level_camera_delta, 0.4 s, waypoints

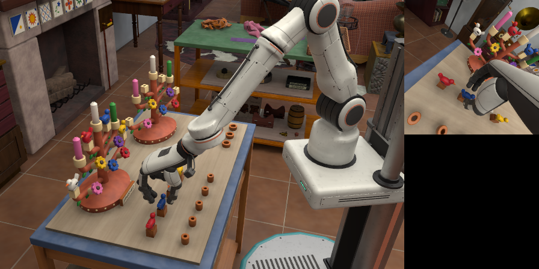R -103 796 935, 2 100 8, -97 0 25, 34, tips 21 39 176, 33 94 178, 9 94 178, -14 57 94, -30 56 84. Base. Camera 879, 1 52 85, 100 -3 0

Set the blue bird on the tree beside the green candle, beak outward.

R500517502500500500482t500507500i500490500m500489500r500500500l500500500 B500500500
